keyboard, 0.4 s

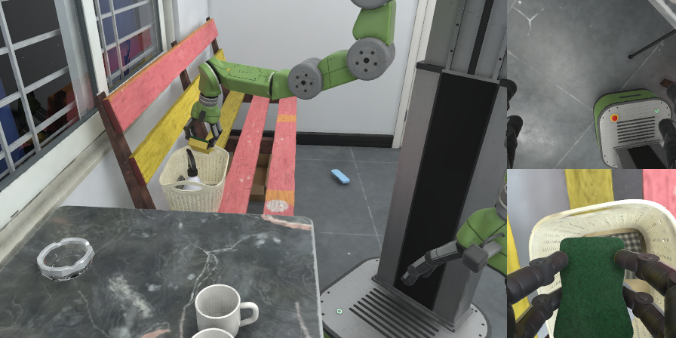R -175 564 1251, -21 96 17, 95 24 -19, 40, tips 18 -28 146, 18 28 146, -18 28 146, -18 -27 146. L 271 403 365, -15 99 3, -54 -11 84, 126, tips 18 74 147, 18 -74 147, -18 -74 147, -18 74 147. Camera 1257, 0 47 88, 100 0 0

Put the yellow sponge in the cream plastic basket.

R> a7 f79 s2 middle 0 0 1
